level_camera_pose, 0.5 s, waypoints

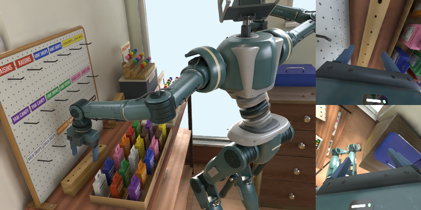R 552 386 1523, 0 100 0, 84 0 54, 110. L -336 588 810, -16 98 6, 93 17 -32, 81. Base. Camera 686, -4 44 90, 100 9 0
R638596631500600500584500554110 L416647453484598506593517468081 B500500500

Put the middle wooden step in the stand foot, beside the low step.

L416661454482598507592519465081
